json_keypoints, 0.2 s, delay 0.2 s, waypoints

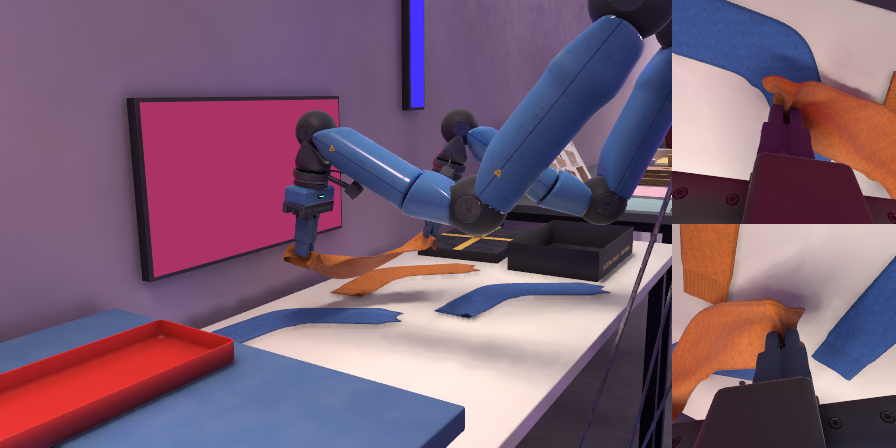R 494 34 137, 22 14 -96, -77 -58 -26, 4. L 620 292 138, 16 2 -99, 6 -100 -1, 3. Base. Camera -141 1178 403, 60 -78 -18, -79 -61 -3
{"right": {"points": [467.5, 16.9, 252.9, 503.7, 40.6, 140.3, 484.9, 26.5, 133.9]}, "left": {"points": [601.6, 289.2, 256.6, 620.9, 280.4, 137.9, 619.5, 303.8, 138.3]}, "base": [0.0, 0.0, 0.000]}

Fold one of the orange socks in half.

{"right": {"points": [467.1, 16.8, 253.6, 503.8, 40.5, 141.1, 483.4, 25.2, 134.3]}, "left": {"points": [601.5, 288.6, 258.0, 620.2, 281.7, 139.2, 619.0, 301.9, 139.6]}}
